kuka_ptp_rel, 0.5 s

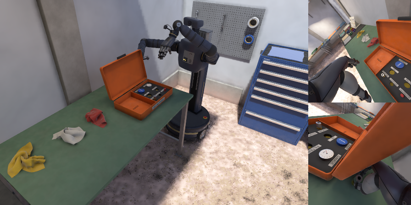R joints 87 66 -90 110 73 -52 45, 553 -240 861, -4 22 -97, 99 16 0, 17, tips 15 30 124, 24 62 125, 6 63 125, -10 41 58, -21 41 52. L joints 123 24 -79 68 83 -98 44, 598 129 1217, 0 0 -100, -100 0 0, 96, tips 15 12 123, 21 -106 124, 4 -106 125, -13 -107 122, -28 -104 102. Torso joints 567. Base. Camera 1666 1096 1803, -57 -58 -58, -71 70 1

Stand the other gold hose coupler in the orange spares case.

R: PTP_REL {A1 2.07, A2 13.68, A3 3.83, A4 15.76, A5 2.99, A6 -4.86, A7 1.18}
R: GRIP(1.8)
R: SET_thumb({thumb_x -0.6, thumb_y 1.6, thumb_z 0.0})
R: SET_index({index_x -0.3, index_y -1.3, index_z 0.4})
R: SET_middle({middle_x -0.7, middle_y -1.3, middle_z -0.4})
R: SET_ring({ring_x -0.9, ring_y 0.7, ring_z -0.7})
R: SET_little({little_x -0.3, little_y 0.9, little_z -0.6})
L: PTP_REL {A1 -0.06, A2 0.03, A3 -0.01, A4 -0.09, A5 -0.01, A6 0.06, A7 -0.10}
